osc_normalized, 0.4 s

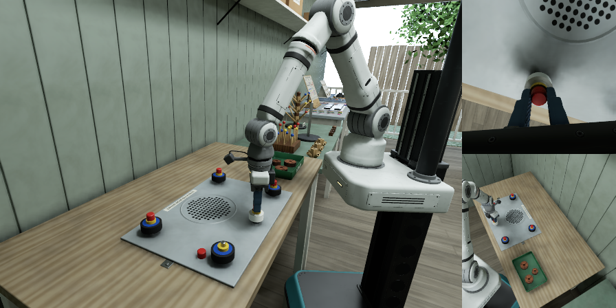R 465 253 57, 0 0 -100, 0 -100 0, 21. Base. Camera 525 928 448, 3 -95 -32, -100 -3 2

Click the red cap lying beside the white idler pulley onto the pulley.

[0.000, 0.000, 0.016, 0.004, -0.002, -0.001, 0.38, 0.000, 0.000, 0.000]
